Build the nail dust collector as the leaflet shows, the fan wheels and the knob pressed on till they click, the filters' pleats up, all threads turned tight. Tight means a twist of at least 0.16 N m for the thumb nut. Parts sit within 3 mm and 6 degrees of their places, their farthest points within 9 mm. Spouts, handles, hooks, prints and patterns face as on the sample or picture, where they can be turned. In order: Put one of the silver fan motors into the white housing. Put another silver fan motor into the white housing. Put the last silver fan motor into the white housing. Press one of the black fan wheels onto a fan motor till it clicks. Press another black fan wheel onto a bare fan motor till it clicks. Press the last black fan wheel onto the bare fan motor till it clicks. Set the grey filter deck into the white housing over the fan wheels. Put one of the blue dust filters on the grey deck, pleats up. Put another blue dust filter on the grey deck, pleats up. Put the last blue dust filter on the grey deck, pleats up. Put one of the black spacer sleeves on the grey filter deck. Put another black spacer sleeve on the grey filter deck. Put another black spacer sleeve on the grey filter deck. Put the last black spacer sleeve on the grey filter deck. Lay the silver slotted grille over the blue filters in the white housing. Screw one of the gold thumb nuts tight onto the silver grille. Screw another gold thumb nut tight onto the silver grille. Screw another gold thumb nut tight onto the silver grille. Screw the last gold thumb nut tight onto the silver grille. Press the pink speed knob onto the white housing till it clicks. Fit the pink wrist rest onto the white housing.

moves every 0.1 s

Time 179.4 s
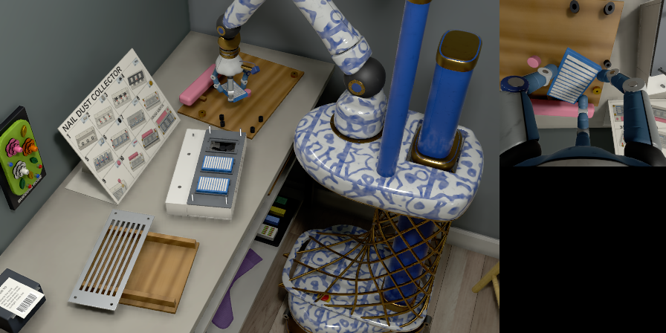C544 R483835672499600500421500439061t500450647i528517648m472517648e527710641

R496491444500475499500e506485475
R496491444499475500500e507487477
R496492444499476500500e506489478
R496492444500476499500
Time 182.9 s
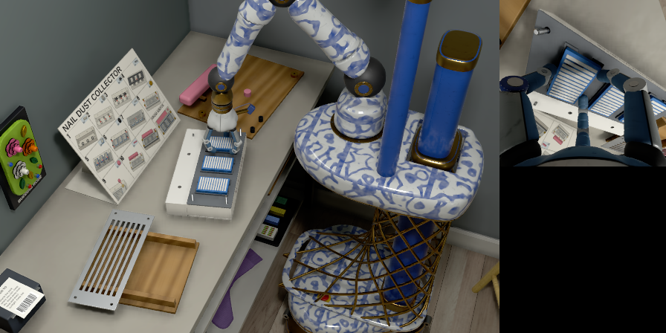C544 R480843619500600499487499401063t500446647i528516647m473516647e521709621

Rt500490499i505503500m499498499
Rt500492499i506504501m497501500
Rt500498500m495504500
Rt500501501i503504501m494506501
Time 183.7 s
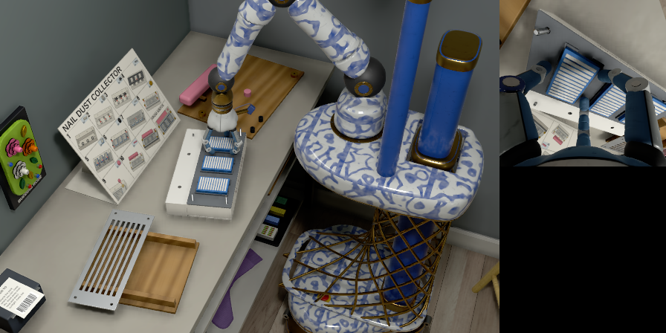C544 R480843619500600499487499401072t500440647i529517646m469521648e521709621

Ri497499501
Ri497499501m502498500
Ri498499501
R499500501t500506500i498498500m504496499
R499491501t500511500i493495500m508494499
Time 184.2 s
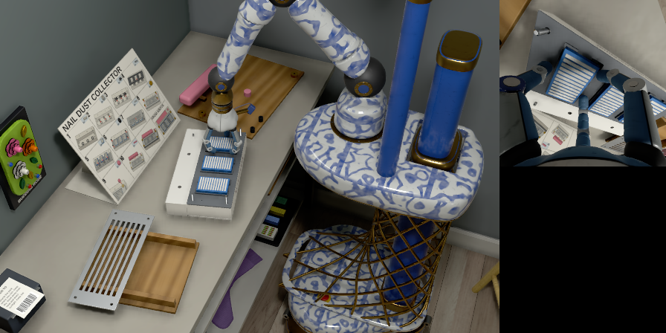C544 R480843619501600499487499401067t500441647i527517647m472518647e521709621

R501480502501501501500t500514500i495496499m506495499
R507470509501508501500t500512500i495497500m505496500
R513468519500515500500t500512500i495497500m504497500
R519478532500521500500t500512500m504498500
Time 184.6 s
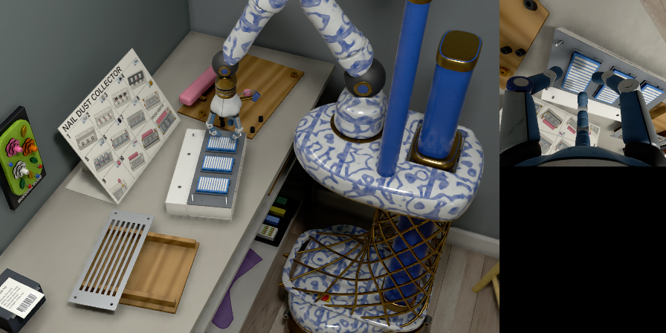C544 R483831625499600500473500404043t500459647i520512647m479512647e530702621

R525492541500525500500t500512500
R528504544499527500500t500513500
R528511545499527499500t500513500
R525519541500526499500t500502499i497498499m503498499
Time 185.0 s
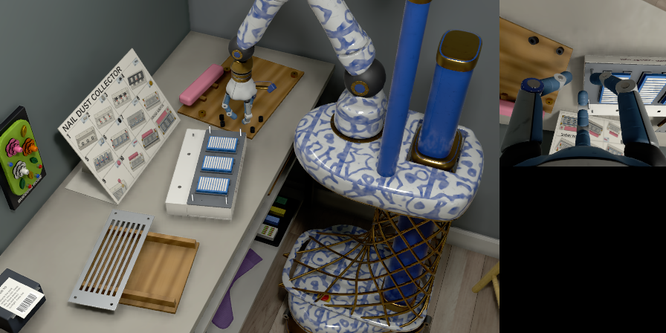C544 R495833644500600499438499421030t500475647i518511647m481511647e535700628

R522525535501524500500t500504498i493496497m508495497
R516529526501520500500t500501500i500500499m500499500
R511530516500516500500t500507499i497498498m503498498
R505526508500512500500t500509498i494496497m506496497
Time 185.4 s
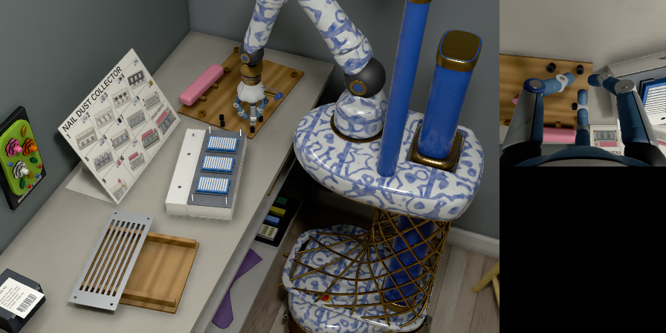C544 R500844653500600499420500440023t500477646i515509645m485509645e529706636

R502518503501508500500t500511496i489494494m511494494
R501509501t500499501i505503502m495503502
R500503500500501500500
Rt500494503
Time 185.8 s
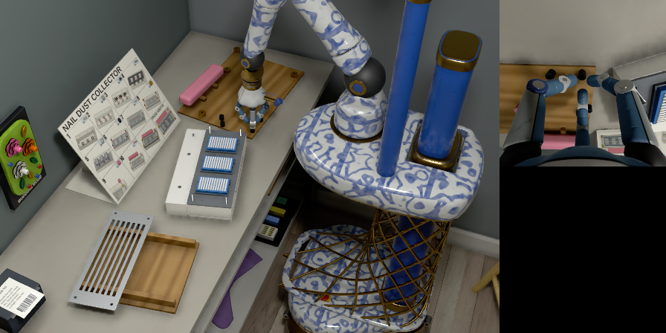C544 R501849654500600500416500446022t500480646i516509645m484509645e526710638

hold
hold
R501504500
R501509500
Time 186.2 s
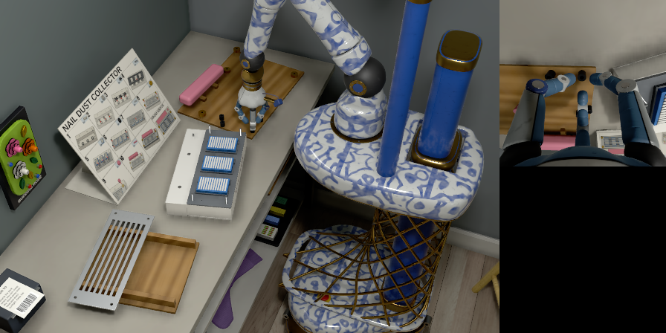C544 R501850654500600500416500446026t500479647i518510646m482510646e525710638

R501511500
R500511501
R501509501
R500508500
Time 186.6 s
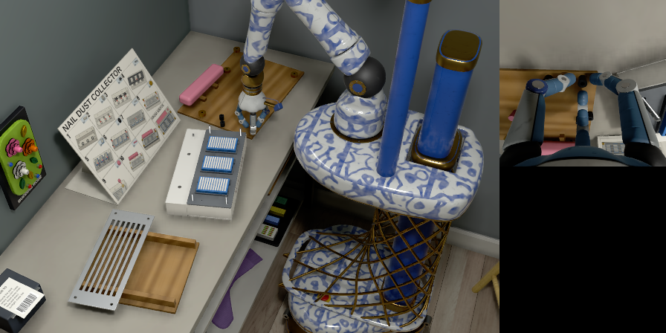C544 R501854654500600500416500446026t500479647i518510646m482510646e523714641

R500505500
R500503500
R500501500
hold
R500500500
